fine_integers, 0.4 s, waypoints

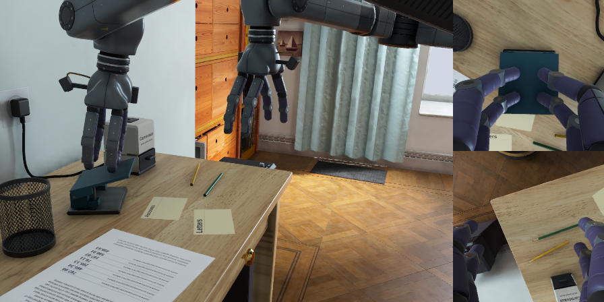R 612 75 144, 0 0 -100, 0 100 0, 151, tips 22 -87 176, 22 87 176, -22 87 176, -22 -87 176. L 784 385 94, 12 11 -99, 66 -75 0, 27, tips 22 23 176, 22 -23 176, -22 -23 176, -22 24 176. Camera 122 902 363, 55 -78 -29, -82 -58 2
61220,7526,14368,11,31414,-4,15130,2211,-8741,17600,2211,8720,17607,-2211,8720,17607,-2211,-8720,17607,78440,38514,9432,-28786,-10790,-2296,2663,2211,2283,17590,2211,-2300,17574,-2211,-2329,17602,-2211,2430,17645

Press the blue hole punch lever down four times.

61288,7484,14277,20,31408,-2,15130,2211,-8739,17601,2211,8718,17607,-2211,8718,17607,-2211,-8718,17607,77941,38129,5363,-28842,-10803,-2313,2694,2211,2334,17587,2211,-2313,17569,-2211,-2322,17578,-2211,2369,17617
